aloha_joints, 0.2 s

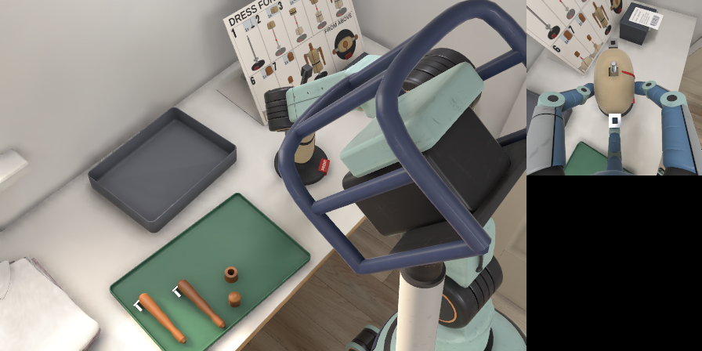R joints 2 6 120 116 -41 53, 443 -165 207, 29 -61 -74, -94 -2 -35, 57, tips 0 -37 147, 33 17 147, -30 18 148. Torso joints 204. Base. Camera -140 618 1218, 41 -46 -78, -74 -68 1
[0.035, 0.104, 2.093, 2.028, -0.718, 0.931, 0.40, 0.000, -0.037, 0.147, 0.033, 0.017, 0.147, -0.030, 0.018, 0.148, 0.204, 0.000, 0.000, 0.000]

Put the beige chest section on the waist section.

[0.037, 0.124, 2.101, 1.998, -0.700, 0.968, 0.28, 0.000, -0.031, 0.146, 0.028, 0.011, 0.146, -0.028, 0.017, 0.147, 0.204, 0.000, 0.000, 0.000]
